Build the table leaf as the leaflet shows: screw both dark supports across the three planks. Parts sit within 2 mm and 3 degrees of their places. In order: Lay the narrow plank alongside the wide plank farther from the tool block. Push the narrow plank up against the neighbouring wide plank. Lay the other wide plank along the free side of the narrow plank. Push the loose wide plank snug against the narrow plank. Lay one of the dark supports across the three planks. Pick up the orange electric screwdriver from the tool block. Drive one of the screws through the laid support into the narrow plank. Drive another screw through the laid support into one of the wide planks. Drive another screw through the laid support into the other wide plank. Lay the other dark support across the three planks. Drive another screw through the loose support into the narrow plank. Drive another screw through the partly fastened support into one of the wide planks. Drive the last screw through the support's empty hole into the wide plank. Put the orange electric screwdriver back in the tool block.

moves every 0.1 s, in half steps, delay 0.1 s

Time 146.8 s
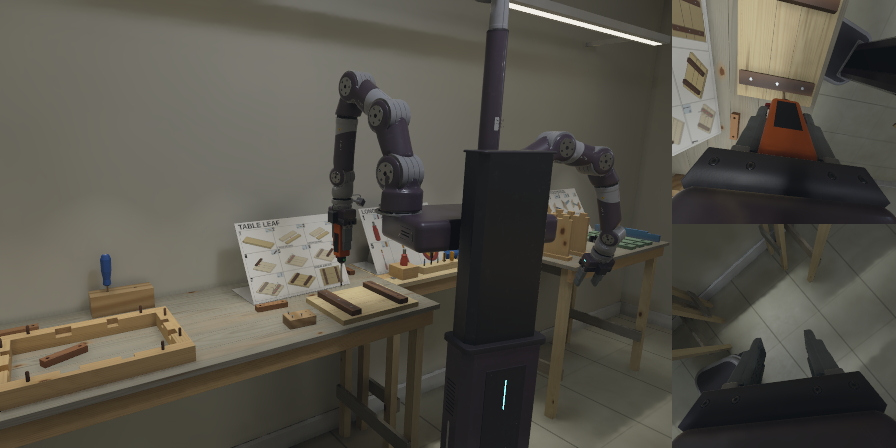C511 R731630642498588547600500505055e703517607 L503591608502600502553501415046e513466595

L412502424
L414504424
L415504428
L427510439
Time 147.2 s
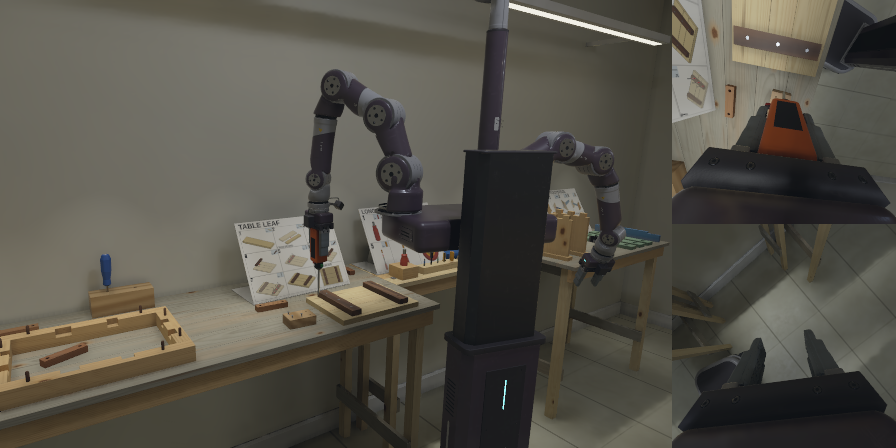C511 R731630642498588547600500505055e703517607 L485592592502600502553501415046e501467583

L439516451
L459520467
L474520479498500500500
L488516490
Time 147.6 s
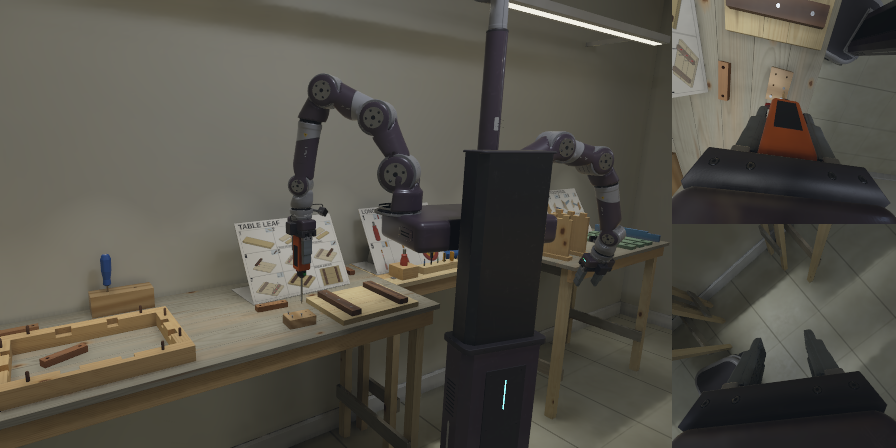C511 R731630642498588547600500505055e703517607 L474596583501600502553501415046e492471575

L496512496
hold
hold
hold
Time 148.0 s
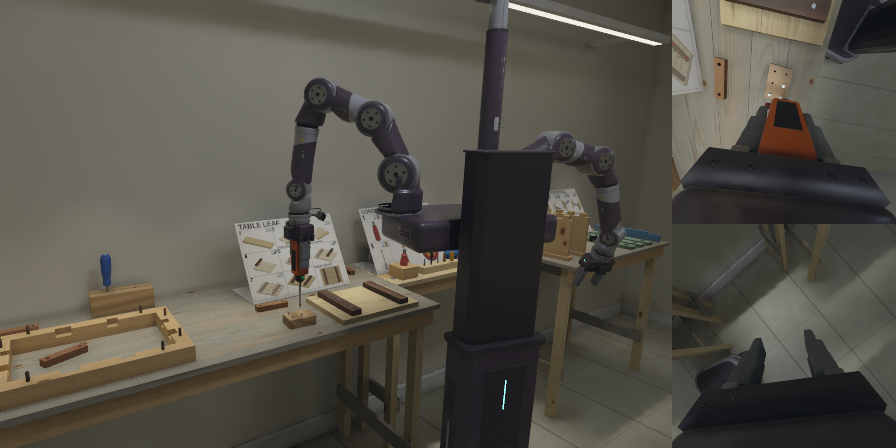C511 R731630642498588547600500505055e703517607 L473598582501600501553500415046e489474575

L500502502
L502508506
L506512508
L506514506
L504516504
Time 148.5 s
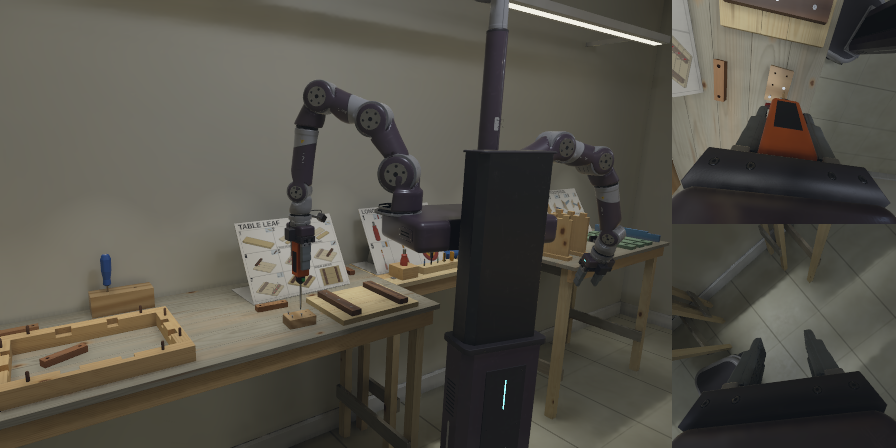C511 R731630642498588547600500505055e703517607 L473600583501600501553500415046e488475576

L500514500
L498512498
L500510498
L500512500
